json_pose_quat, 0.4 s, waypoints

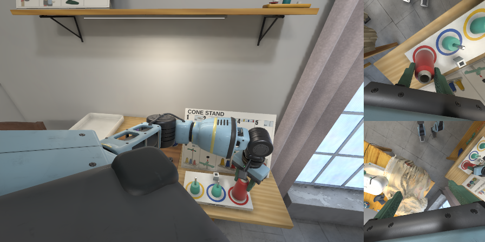R 401 -159 498, 0 0 -100, 0 100 0, 110. L 497 206 109, -1 0 -100, 1 100 0, 43. Base. Head 53 34. Camera 98 70 636, 50 66 -56, 80 -61 0
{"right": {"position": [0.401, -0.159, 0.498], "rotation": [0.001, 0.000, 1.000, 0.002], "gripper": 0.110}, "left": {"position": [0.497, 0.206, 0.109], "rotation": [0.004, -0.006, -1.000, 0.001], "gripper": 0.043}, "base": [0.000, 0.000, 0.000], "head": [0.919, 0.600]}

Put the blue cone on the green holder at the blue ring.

{"right": {"position": [0.402, -0.159, 0.498]}, "left": {"position": [0.497, 0.206, 0.108], "gripper": 0.074}}
